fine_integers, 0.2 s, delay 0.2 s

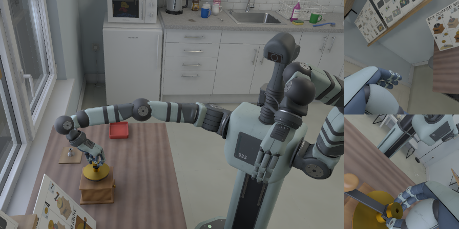R 454 -512 170, -1 0 -100, -48 88 0, 21, tips 13 22 104, 20 58 106, 4 55 105, -8 36 47. L 452 110 505, 0 0 -100, -100 0 0, 81, tips 13 10 103, 18 -89 104, 3 -89 105, -11 -90 102. Base. Camera 1088 231 1023, -71 -45 -54, -57 82 7
45365,-51225,17022,7763,-30365,-13,2147,1260,2242,10430,2019,5805,10567,448,5492,10519,-816,3578,4672,45197,10977,50484,22206,-22208,-31,8060,1262,1030,10331,1774,-8901,10427,338,-8950,10526,-1055,-9013,10209,0,0,0

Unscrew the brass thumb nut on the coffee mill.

45290,-51336,16884,1289,-31322,55,2729,1261,1802,10420,1947,6181,10572,422,5921,10462,-813,3536,4709,45170,10888,50498,22205,-22205,-34,8060,1262,1030,10331,1774,-8901,10427,338,-8950,10526,-1055,-9013,10209,0,0,0
